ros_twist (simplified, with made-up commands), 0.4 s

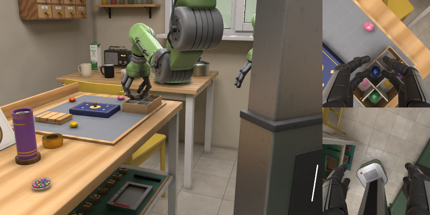R 367 -272 105, 4 2 -100, -40 -91 -3, 126, tips 18 -74 147, 18 74 147, -18 74 147, -18 -74 147. L 567 176 65, 34 1 -94, 2 -100 0, 27, tips 18 22 147, 18 -21 147, -18 -21 147, -18 21 147. Base. Camera -620 578 377, 88 -38 -29, -40 -92 0

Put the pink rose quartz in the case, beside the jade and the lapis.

right_twist: {linear: {x: 0.000, y: 0.000, z: 0.000}, angular: {x: 0.00, y: 0.00, z: 0.00}}
right_gripper: {position: 0.126}
right_thumb: {thumb_x: 0.000, thumb_y: 0.000, thumb_z: 0.000}
right_index: {index_x: 0.000, index_y: 0.000, index_z: 0.000}
right_middle: {middle_x: 0.000, middle_y: 0.000, middle_z: 0.000}
right_ring: {ring_x: 0.000, ring_y: 0.000, ring_z: 0.000}
left_twist: {linear: {x: 0.025, y: 0.008, z: 0.049}, angular: {x: 0.00, y: -0.03, z: 0.13}}
left_gripper: {position: 0.026}
left_thumb: {thumb_x: 0.000, thumb_y: 0.000, thumb_z: 0.000}
left_index: {index_x: 0.000, index_y: 0.000, index_z: 0.000}
left_middle: {middle_x: 0.000, middle_y: 0.000, middle_z: 0.000}
left_ring: {ring_x: 0.000, ring_y: 0.000, ring_z: 0.000}
cmd_vel: {linear: {x: 0.000, y: 0.000}, angular: {z: 0.000}}
